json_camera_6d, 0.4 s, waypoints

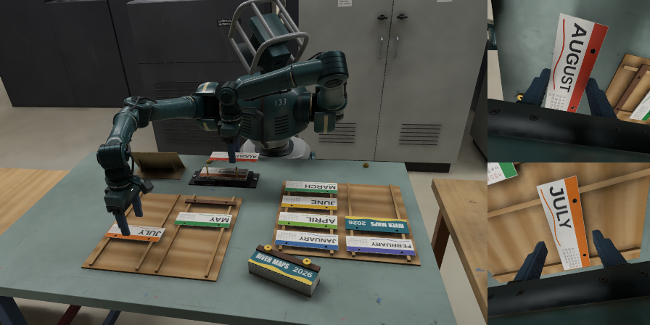R -306 162 1028, 8 86 50, -20 51 -84, 70. L -30 -26 1224, 6 86 51, -19 51 -84, 55. Base. Camera 696, -7 -86 -51
{"right": {"position": [-0.306, 0.162, 1.028], "rotation": [0.978, 0.036, -0.207, -0.196, 0.508, -0.839], "gripper": 0.070}, "left": {"position": [-0.030, -0.026, 1.224], "rotation": [0.980, 0.045, -0.194, -0.190, 0.510, -0.839], "gripper": 0.055}, "base": [0.000, 0.000, 0.000]}

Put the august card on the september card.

{"right": {"position": [-0.306, 0.162, 1.028], "rotation": [0.978, 0.036, -0.207, -0.196, 0.508, -0.839], "gripper": 0.070}, "left": {"position": [-0.066, -0.024, 1.247], "rotation": [0.980, 0.043, -0.195, -0.190, 0.510, -0.839], "gripper": 0.049}, "base": [0.000, 0.000, 0.000]}
